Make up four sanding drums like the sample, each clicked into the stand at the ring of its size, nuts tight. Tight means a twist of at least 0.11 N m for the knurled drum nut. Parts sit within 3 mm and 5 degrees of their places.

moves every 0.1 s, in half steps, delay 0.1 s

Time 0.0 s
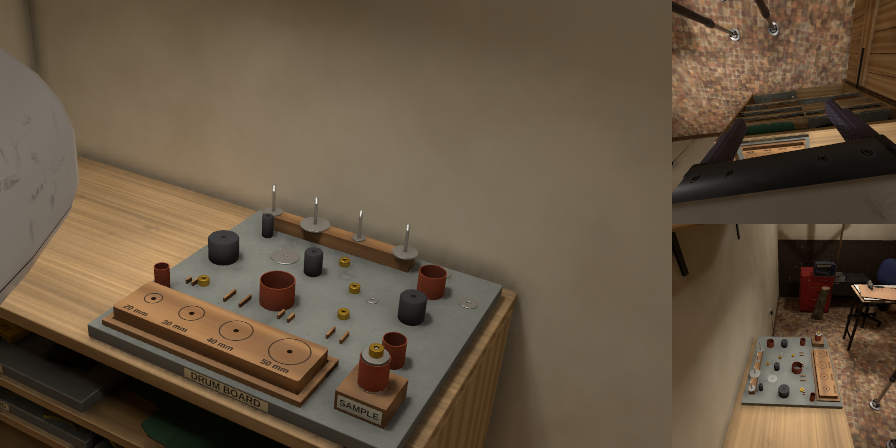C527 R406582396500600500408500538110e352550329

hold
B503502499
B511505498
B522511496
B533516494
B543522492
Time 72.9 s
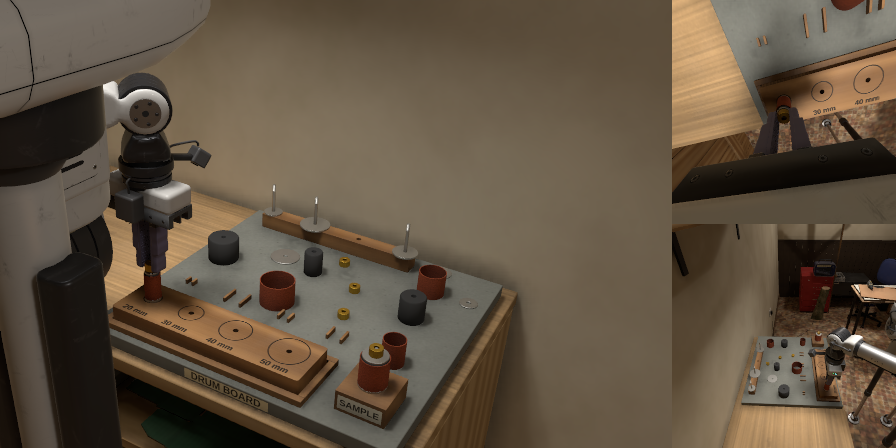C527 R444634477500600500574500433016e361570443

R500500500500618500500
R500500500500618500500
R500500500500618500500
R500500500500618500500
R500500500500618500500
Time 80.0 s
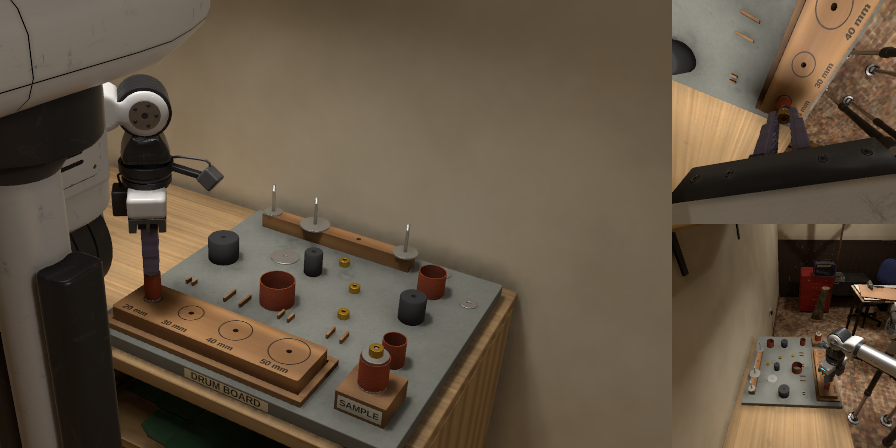C527 R444634477500600500509500400016e361574443

R500500500500618500500
R500500500500618500500
R500500500500618500500e498520501
R500500500500618500500
R500500500501618502500
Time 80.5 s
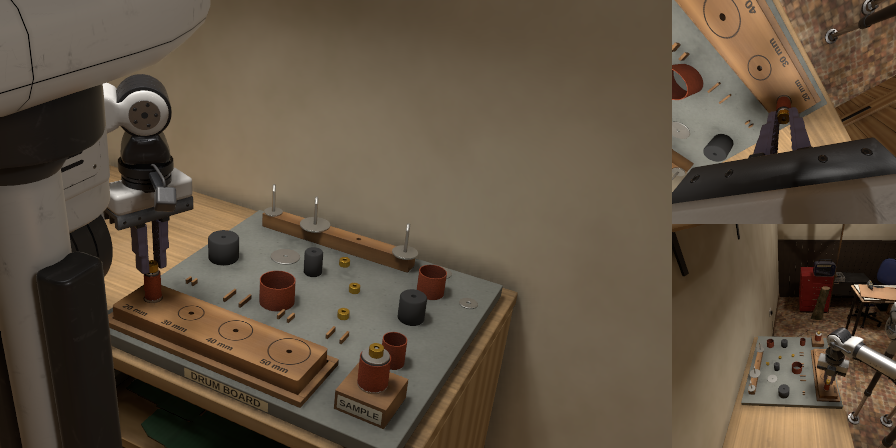C527 R444634477500600500413500451016e361579443

R500500500501618502500
R500500500500618500500
R500500500500618500500
R500500500500614500500
R500500500501598502500
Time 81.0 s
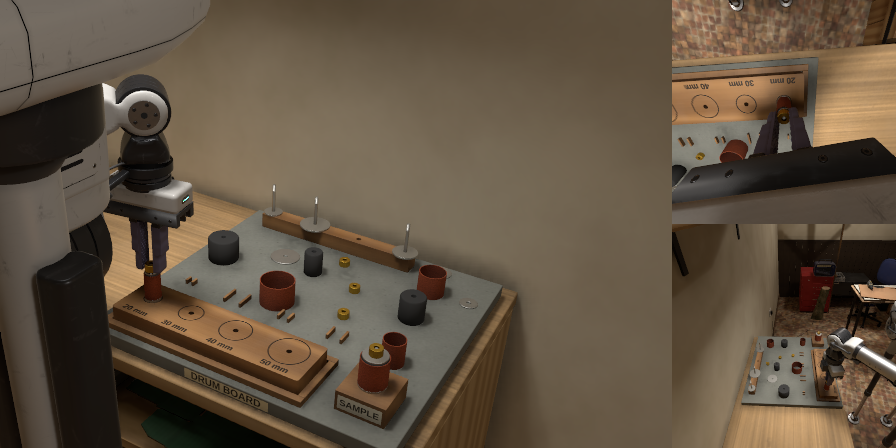C527 R444634477500600500414500551016e361581443

R500500500501576502500e502514504
R500500500500542500500
R500500500500516500500
hold
hold
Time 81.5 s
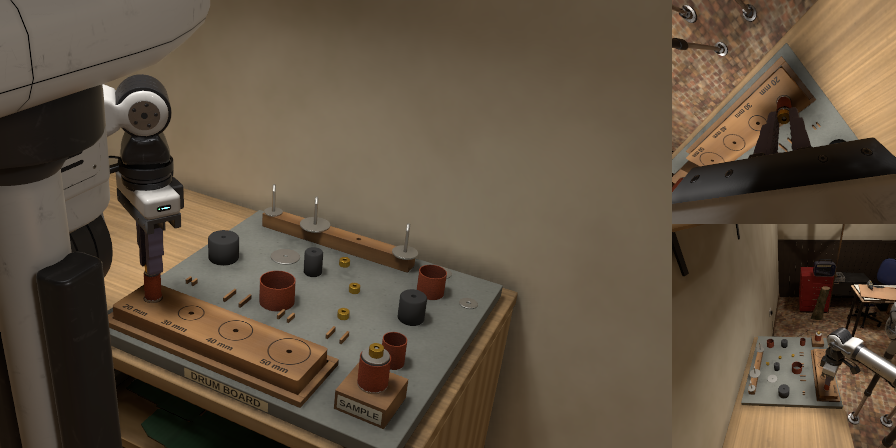C527 R444634477500600500445500583016e361583444

R500500500500502500500
R500502500500506500510
R500500500500508500500
R500500500500500500500
R500500500500458500500
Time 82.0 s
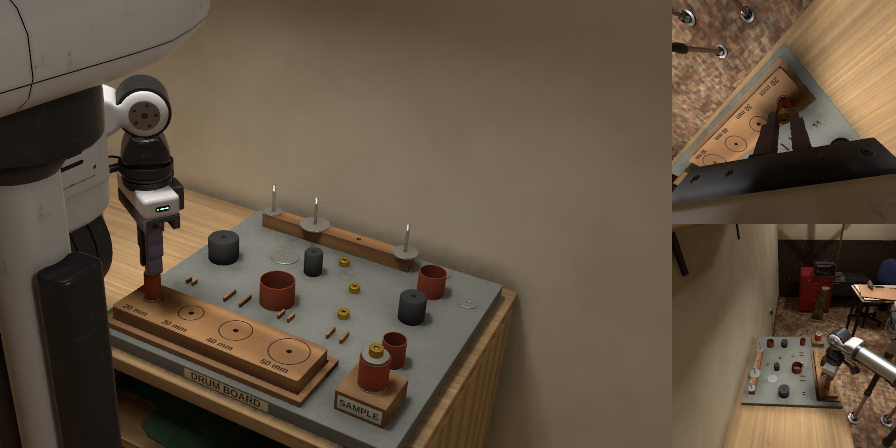C527 R444634477500600500448500586026e361583444

R500500500500414500500
R500500500500388500500
R500500500500382500500
R500500500500382500500
R500500500500382500500
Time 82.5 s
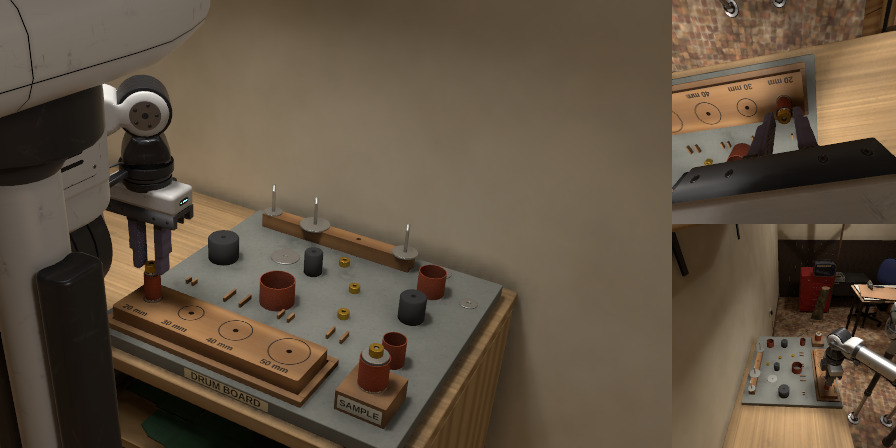C527 R444634477499600500402499521026e361579444

R500500500499382498500e498492496
R500500500501382497500
R500500500502382499500
R500500500500382500500e500492500
R500502500500382500500
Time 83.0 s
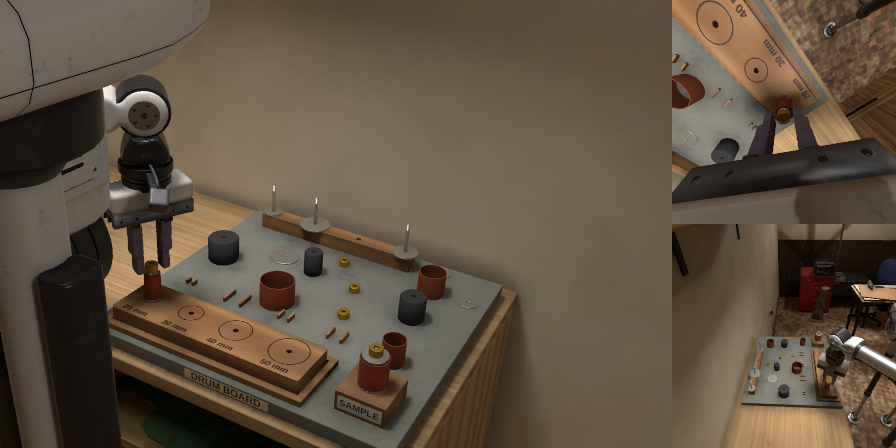C527 R444634477500600500425500434026e361577443

R500502500500382500500
R500500500500382500500
R500498500500382500500
R500500500502382499500
R500500500502382499500
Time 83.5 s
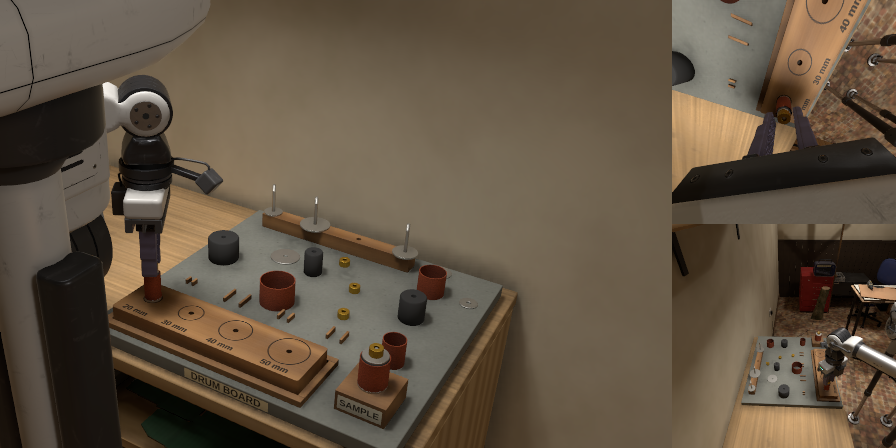C527 R444634477499600500530500405026e361572443

R500500500499382498500e501490497
R500500500499382498500
R500500500500382500500
R500500500500384500500
R500500500500384500500e501482497
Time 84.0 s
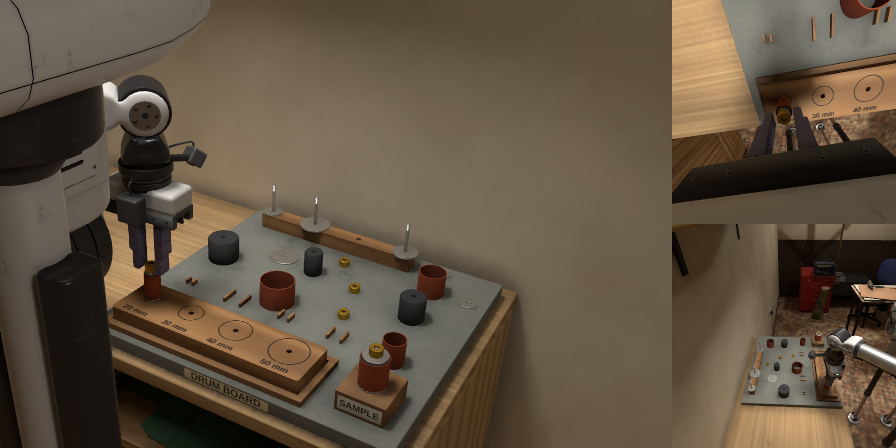C527 R444635477500600500595500468026e362569443

R500500500500382500500
R500500500500382500500
R502500499500382500500e504480498
R500500500500382500500
R500500500500384500500e504482498
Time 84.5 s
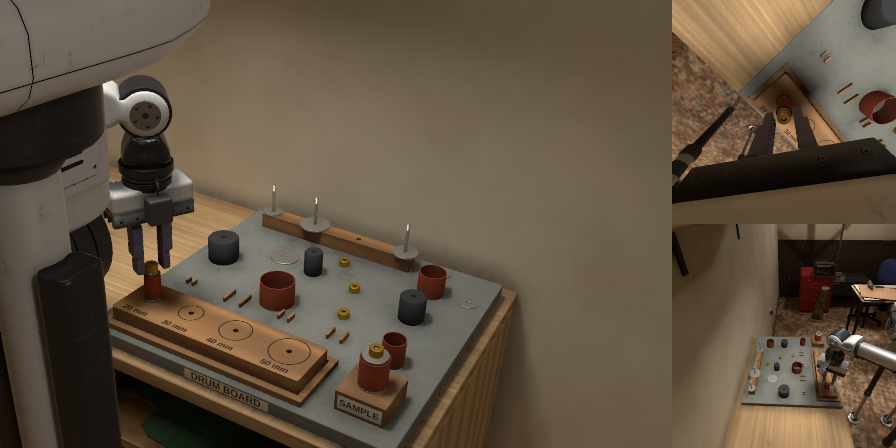C527 R444635477500600500568500573026e363563442

R500500500500398500500
R500500500500420500500
R500500500500454500500
hold
hold
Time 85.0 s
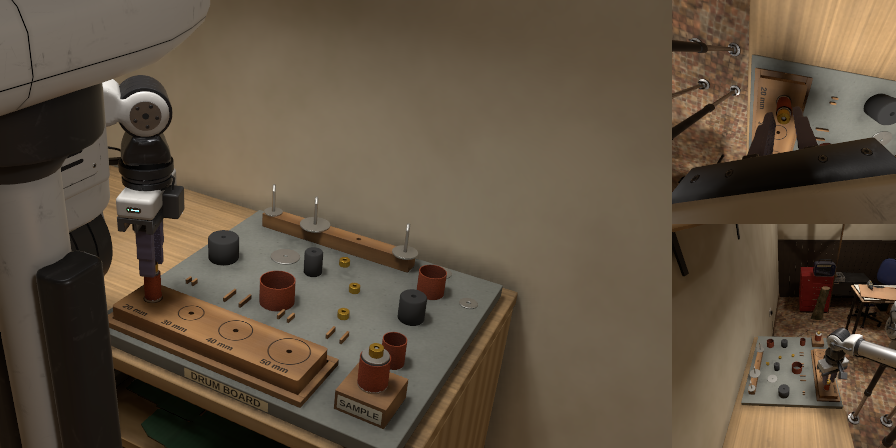C527 R444635477500600500506500600026e363560442

R500500500500500500483
hold
hold
hold
hold
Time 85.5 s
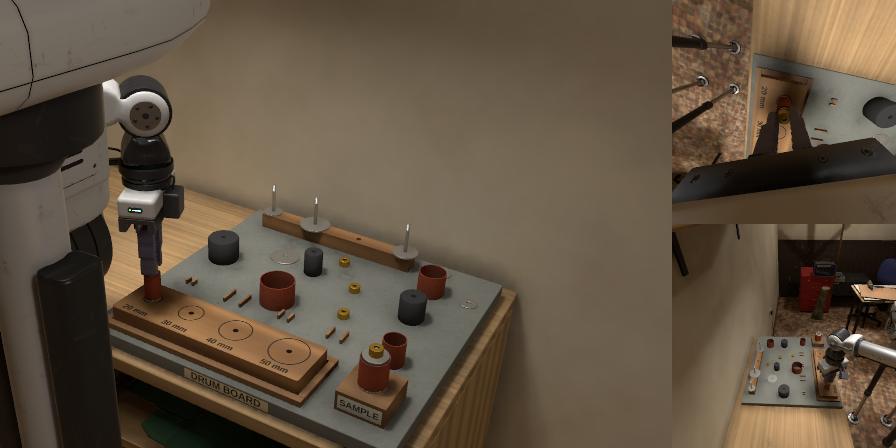C527 R444635477500600500506500600017e363560442

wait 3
R500500500500546500500
R500500500500594500500
R500500500500616500500e494528502
R500500500500618500500
R500500500500618500500
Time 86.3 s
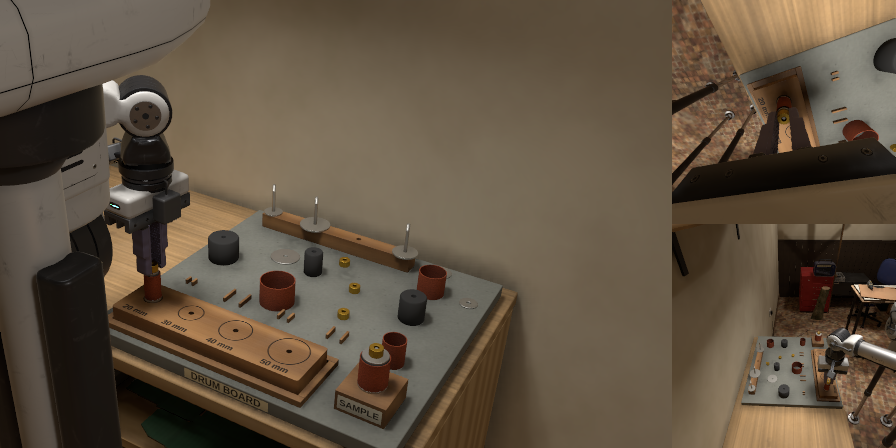C527 R444635477500600500563500578016e363563442

R500500500500618500500
R500500500500618500500
R500500500500618500500
R500498500500618500500
R500498500500618500500
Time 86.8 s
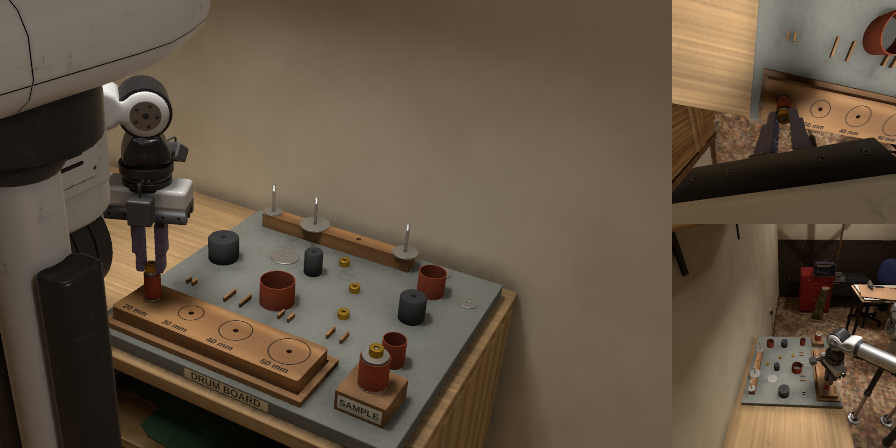C527 R444635477500600500597500474016e362569443

R500498500500618500500e496524502
R500498500500618500500
R500498500500618500500
R500498500500618500500
R500498500500618500500
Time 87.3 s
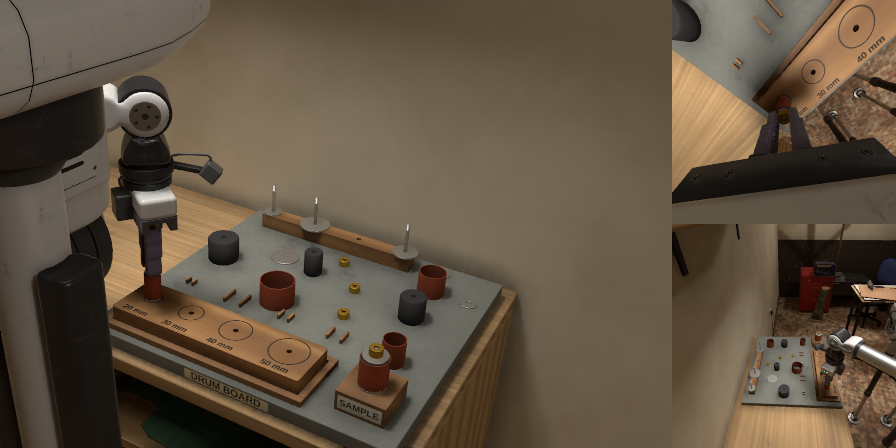C527 R444635477500600500526500404016e361574443

R500498500500618500500
R500498500500618500500
R500500500500466500500
R500500500500420500500
hold
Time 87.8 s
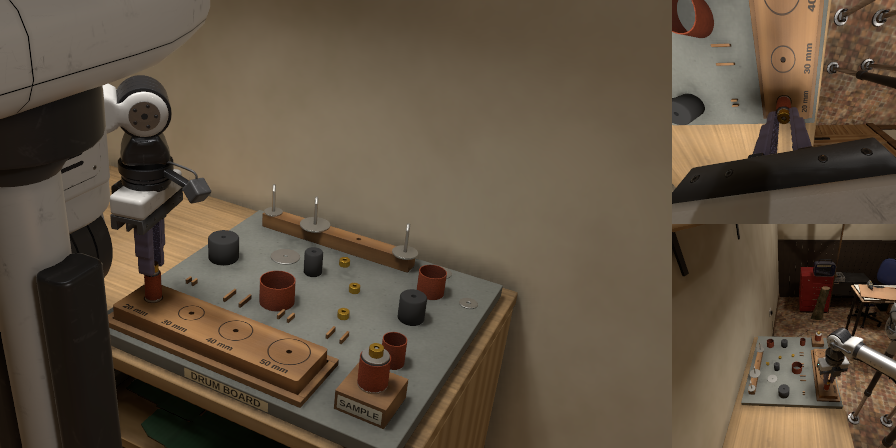C527 R444635477500600500493500400016e361574443

hold
hold
R500500500500524500500
R500500500500546500500
R500500500500558500500
